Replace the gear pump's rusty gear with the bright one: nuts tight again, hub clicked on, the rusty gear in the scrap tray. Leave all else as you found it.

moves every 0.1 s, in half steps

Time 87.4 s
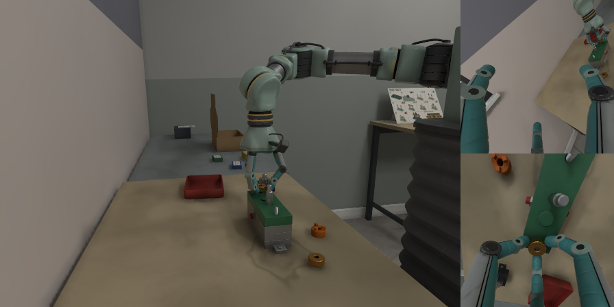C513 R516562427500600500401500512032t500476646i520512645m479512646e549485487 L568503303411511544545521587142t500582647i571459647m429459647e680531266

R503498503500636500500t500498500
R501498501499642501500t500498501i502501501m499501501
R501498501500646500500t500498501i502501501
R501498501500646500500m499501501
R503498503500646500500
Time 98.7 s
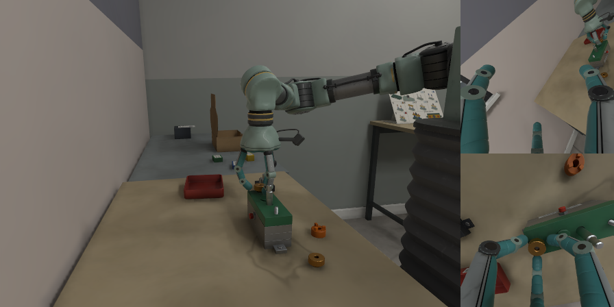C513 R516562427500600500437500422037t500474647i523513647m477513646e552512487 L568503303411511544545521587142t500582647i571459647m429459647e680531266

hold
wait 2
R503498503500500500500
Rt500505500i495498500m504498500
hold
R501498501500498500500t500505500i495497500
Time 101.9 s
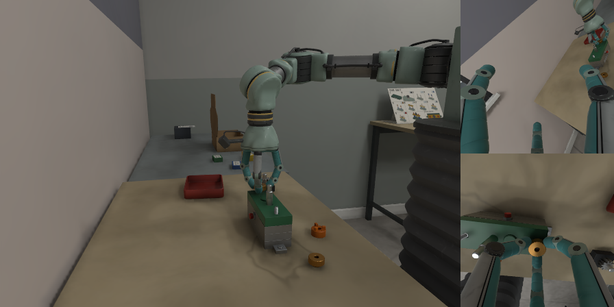C513 R516562427500600500512500599024t500480646i517510646m482510646e550489488 L568503303411511544545521587142t500582647i571459647m429459647e680531266

R501496501500356500500
R501496501500354500500
R503496503500354500500t500513494i486488491m516493491
R503496503500354500500t500512495i487488492m515493492
R501496501500354500500
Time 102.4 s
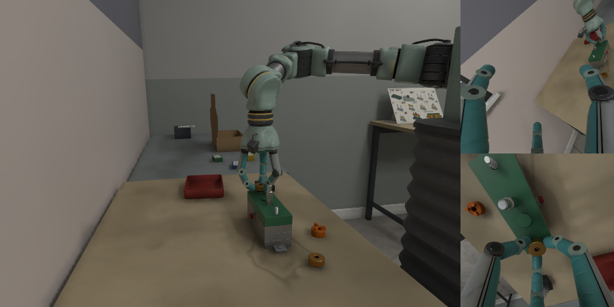C513 R516562427500600500423500563024t500480646i517510646m482510646e550485486 L568503303411511544545521587142t500582647i571459647m429459647e680531266

R501496501500354500500
R501496501500364500500
R501496501500382500500
R501496501500412500500
R501496501500448500500
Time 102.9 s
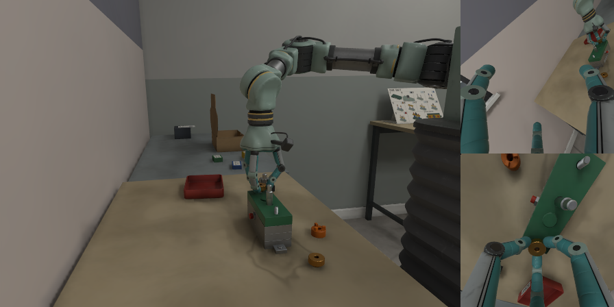C513 R516561427500600500401500486024t500480647i517510646m482510646e549481485 L568503303411511544545521587142t500582647i571459647m429459647e680531266

hold
hold
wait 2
Rt500510496i490491495m511495495
R501496501500504500500t500503499i496497499m504498499
R501496501500514500500t500499500i501500500m499500500
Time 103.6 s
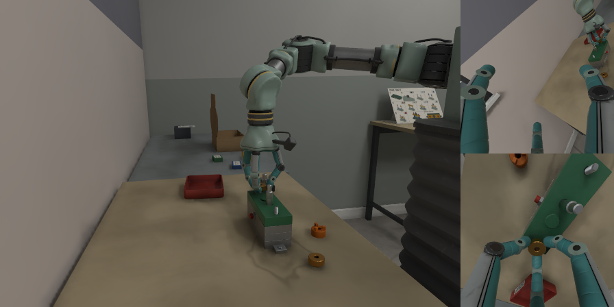C513 R516561427500600500402500481026t500479647i518510647m482510646e549481485 L568503303411511544545521587142t500582647i571459647m429459647e680531266

R501498501500532500500t500498500i502501500m498501500
R503498503500568500500t500497499i503501499m498502499
R503498503500604500500t500497499i503502499m497502499
R503498503500630500500t500496500i504502500m496502500e501528510
R503498503500642500500i503502500m498501501
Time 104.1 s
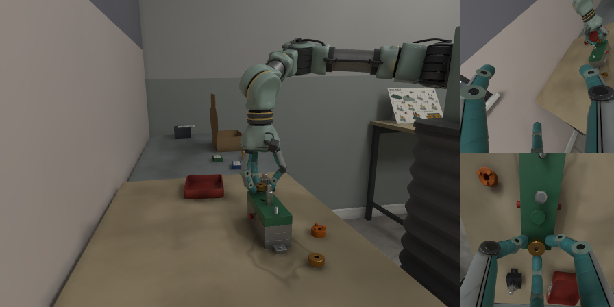C513 R516561427500600500407500538036t500474647i522512646m477513646e549483486 L568503303411511544545521587142t500582647i571459647m429459647e680531266

R503498503500646500500t500499500m499501501
R501498504500646500500
R503498503500646500500
R503498503500646500500
R501498501501646501500
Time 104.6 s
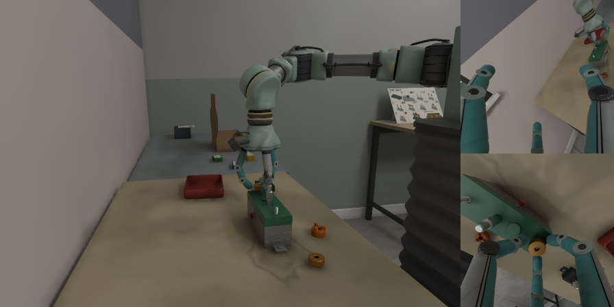C513 R516561427501600500482500598037t500473646i523513646m477513647e550488487 L568503303411511544545521587142t500582647i571459647m429459647e680531266

R501498501501646501500
R501498501501646501500
R501498501500646500500
R503498503500646500500
R503498503500646500500
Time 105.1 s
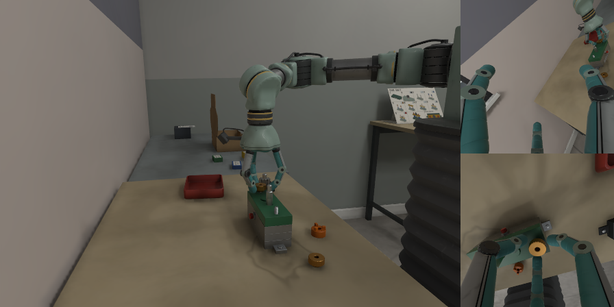C513 R516561427500600500574500568037t500473646i523513646m477513647e550493488 L568503303411511544545521587142t500582647i571459647m429459647e680531266

R503498503500646500500
R501498501500646500500
R501498501500648500500
R501498501500648500500
R503498503500646500500
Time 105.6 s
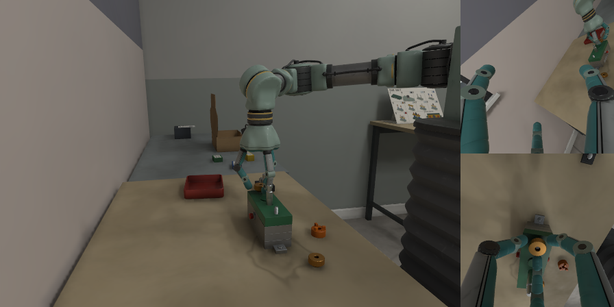C513 R516561427500600500596500473037t500473646i523513646m477513647e550498489 L568503303411511544545521587142t500582647i571459647m429459647e680531266

R503498503501646501500
R503498503500646500500
R501498501500646500500
R501498501500646500500
R501498501500646500500
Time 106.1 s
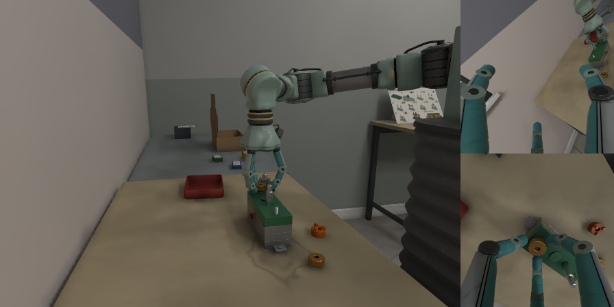C513 R516561427500600500529500404037t500473646i523513646m477513647e551505488 L568503303411511544545521587142t500582647i571459647m429459647e680531266

R501498501500646500500
R501498501500644500500
R504498501500628500500
R504498501500606500500
R503498503500570500500
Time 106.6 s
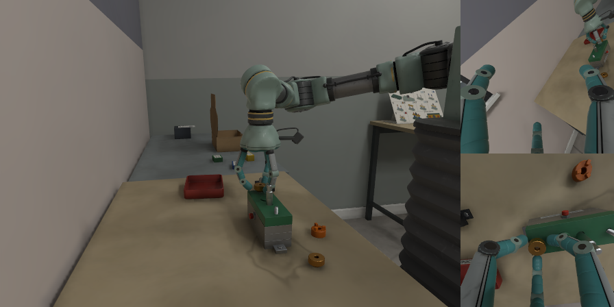C513 R516561427500600500444500417037t500473646i523513646m477513647e552511487 L568503303411511544545521587142t500582647i571459647m429459647e680531266

R501498501
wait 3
R503498503
hold
hold
R503500503
hold
